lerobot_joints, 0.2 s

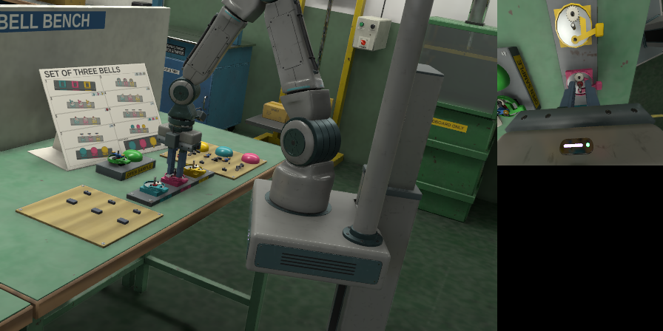R joints 45 24 21 133 -19 26 -73, 384 -155 39, 0 1 -100, -91 42 1, 18. Torso joints 482. Base. Camera 225 1330 595, -2 -95 -32, -99 -3 15
{"j1.pos": 44.5, "j2.pos": 23.6, "j3.pos": 21.3, "j4.pos": 133.0, "j5.pos": -18.5, "j6.pos": 26.4, "j7.pos": -73.0, "grip.pos": 17, "t1.pos": 482.4, "forward.pos": 0.0, "left.pos": 0.0, "turn_left.pos": 0.0}

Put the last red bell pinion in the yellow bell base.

{"j1.pos": 45.7, "j2.pos": 22.1, "j3.pos": 22.5, "j4.pos": 132.8, "j5.pos": -17.3, "j6.pos": 28.0, "j7.pos": -74.2, "grip.pos": 24, "t1.pos": 482.5, "forward.pos": 0.0, "left.pos": 0.0, "turn_left.pos": 0.0}
